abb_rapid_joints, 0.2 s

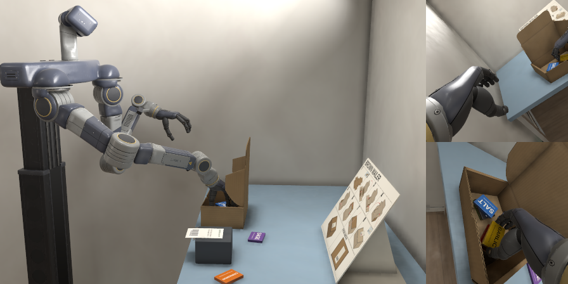R joints 10 64 -91 50 81 -37 -16, 599 32 892, 0 0 -100, 60 80 0, 65, tips 15 8 124, 21 87 125, 4 87 125, -12 87 122, -28 84 109. L joints 49 5 19 136 56 -98 -38, 347 363 1119, 45 0 -89, -89 0 -45, 66, tips 15 -7 125, 21 -88 126, 4 -87 125, -12 -88 122, -27 -90 109. Torso joints 691. Base. Camera 918 -1586 1486, -21 96 -20, 98 21 -1
T_ROB_R: MoveAbsJ [10.4,64.4,-91.2,50.2,80.7,-37.2,-16.5], vmax, fine, tool0;
T_ROB_R: g_MoveTo 64.6;
T_ROB_R: Set_thumb [15.1,7.8,124.2];
T_ROB_R: Set_index [21.1,87.3,125.4];
T_ROB_R: Set_middle [4.2,87.5,125.2];
T_ROB_R: Set_ring [-12.4,86.9,121.7];
T_ROB_R: Set_little [-27.6,83.7,109.3];
T_ROB_L: MoveAbsJ [49.3,4.6,18.8,135.5,56.0,-97.8,-37.5], vmax, fine, tool0;
T_ROB_L: g_MoveTo 65.9;
T_ROB_L: Set_thumb [15.2,-6.7,124.6];
T_ROB_L: Set_index [21.0,-87.8,125.9];
T_ROB_L: Set_middle [4.1,-87.4,125.3];
T_ROB_L: Set_ring [-12.4,-88.0,121.6];
T_ROB_L: Set_little [-27.4,-89.9,109.0];
Set_torso [690.6];
Set_base [0.0,0.0,0.0];

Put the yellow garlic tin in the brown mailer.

T_ROB_R: MoveAbsJ [9.4,62.8,-90.6,47.9,80.9,-35.9,-18.4], vmax, fine, tool0;
T_ROB_R: g_MoveTo 50.1;
T_ROB_R: Set_thumb [15.1,19.8,124.2];
T_ROB_R: Set_index [21.1,80.3,125.4];
T_ROB_R: Set_middle [4.2,83.5,125.2];
T_ROB_R: Set_ring [-12.4,85.9,121.7];
T_ROB_R: Set_little [-27.8,84.0,109.4];
T_ROB_L: MoveAbsJ [49.3,4.6,18.8,135.5,56.0,-97.7,-37.5], vmax, fine, tool0;
T_ROB_L: g_MoveTo 65.8;
T_ROB_L: Set_thumb [15.4,-6.3,124.6];
T_ROB_L: Set_index [21.0,-87.6,125.9];
T_ROB_L: Set_middle [4.1,-87.6,125.3];
T_ROB_L: Set_ring [-12.5,-88.5,121.6];
T_ROB_L: Set_little [-28.1,-89.6,109.0];
